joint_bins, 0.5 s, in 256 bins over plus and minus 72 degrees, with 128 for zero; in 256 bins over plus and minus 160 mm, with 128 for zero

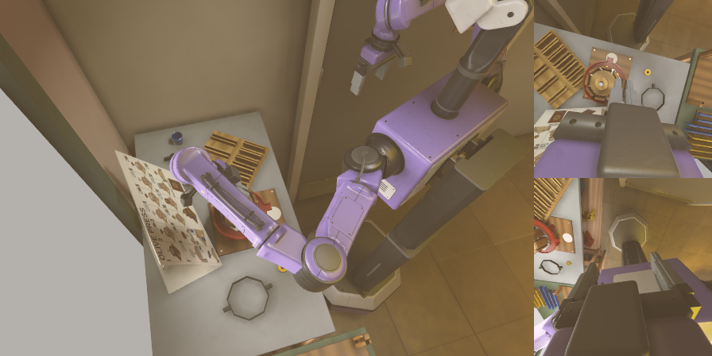R joints 156 14 78 107 4 -100 111, 259 40 432, 0 0 -100, 0 -100 0, 94. L joints 77 120 114 107 9 -149 -51, 236 504 315, -17 -48 -86, -94 33 0, 8. Torso joints 800. Base. Camera -128 718 1085, 40 -33 -86, -61 -79 2

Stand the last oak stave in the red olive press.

128 128 128 128 128 128 128 255 152 129 88 130 89 152 100 0 127 128 128 128
